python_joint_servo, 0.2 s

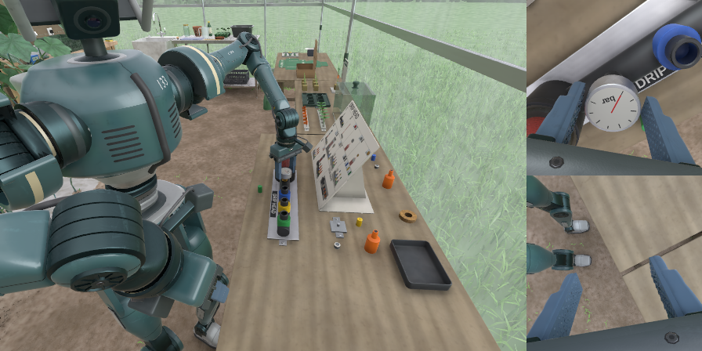R joints 123 59 -121 118 -57 64 -52, 381 -173 303, -6 43 -90, 99 16 1, 66. L joints 43 102 -82 127 -108 55 9, 238 429 101, 0 1 -100, -38 -92 -1, 55. Torso joints 495. Base. Camera 579 -326 648, -41 72 -56, 87 49 -1
right.servo_j([2.144, 1.037, -2.115, 2.060, -0.990, 1.112, -0.916])
right.gripper.move(0.066)
left.servo_j([0.758, 1.783, -1.426, 2.219, -1.883, 0.964, 0.158])
left.gripper.move(0.055)
torso.move(0.495)
base.move(0.000, 0.000, 0.000)

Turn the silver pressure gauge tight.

left.servo_j([0.755, 1.786, -1.426, 2.220, -1.883, 0.961, 0.227])
left.gripper.move(0.040)
